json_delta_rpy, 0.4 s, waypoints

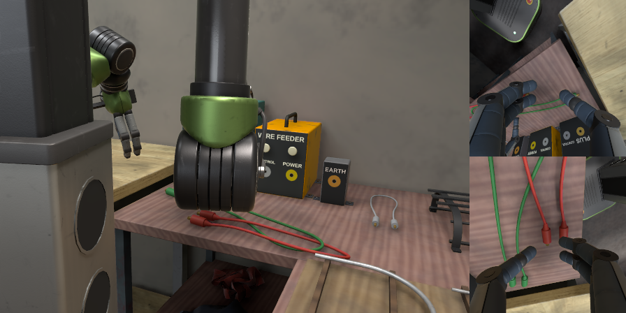R 426 -193 948, 1 22 -98, -91 40 8, 33, tips 0 -25 146, 12 24 146, -12 24 146. L 424 21 1024, 11 -18 -98, 86 51 0, 33, tips 0 26 145, 12 -24 147, -12 -24 147. Base. Camera -425 -260 1219, 97 4 -23, 5 -100 4

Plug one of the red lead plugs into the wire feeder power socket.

{"right": {"position": {"x": 4.5, "y": 9.2, "z": -80.4}, "rotation": {"roll": 1.7, "pitch": 0.1, "yaw": -0.8}, "thumb": {"thumb_x": 0.0, "thumb_y": -0.3, "thumb_z": 0.1}, "index": {"index_x": 0.0, "index_y": 0.6, "index_z": -0.2}, "middle": {"middle_x": 0.0, "middle_y": 0.6, "middle_z": -0.2}}, "left": {"position": {"x": -0.4, "y": 0.0, "z": -0.1}, "thumb": {"thumb_x": 0.0, "thumb_y": 0.2, "thumb_z": -0.7}, "index": {"index_x": 0.0, "index_y": -0.8, "index_z": -0.2}, "middle": {"middle_x": 0.0, "middle_y": -0.8, "middle_z": -0.2}}, "base": {"forward": -0.1, "left": 0.2, "turn_left": 0.0}}
